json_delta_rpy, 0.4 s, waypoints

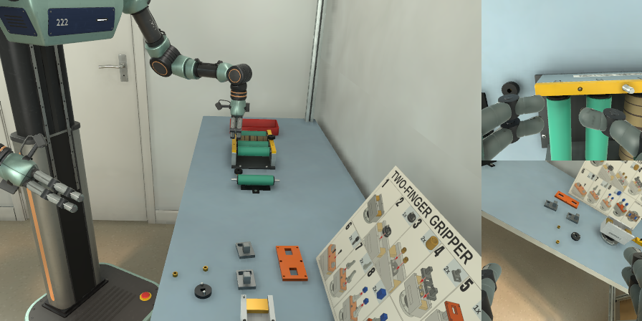R 387 -328 1003, 71 43 -56, 68 -60 41, 126, tips 0 -75 146, 12 74 147, -12 74 147. L 401 403 910, -1 -1 -100, -37 93 0, 32, tips 0 25 130, 12 -24 131, -12 -24 131. Base. Camera 989 -798 1406, -39 83 -41, 90 44 3

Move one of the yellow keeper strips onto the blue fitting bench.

{"right": {"position": {"x": 0.1, "y": 0.1, "z": -0.3}, "rotation": {"roll": -0.1, "pitch": -0.1, "yaw": 0.0}}, "left": {"position": {"x": -25.7, "y": 38.9, "z": 0.5}, "rotation": {"roll": -0.9, "pitch": -0.6, "yaw": -47.1}, "thumb": {"thumb_x": 0.0, "thumb_y": 0.2, "thumb_z": -0.5}, "index": {"index_x": 0.0, "index_y": -0.5, "index_z": -0.1}, "middle": {"middle_x": 0.0, "middle_y": -0.5, "middle_z": -0.1}}, "base": {"forward": 0.0, "left": -0.1, "turn_left": 0.0}}
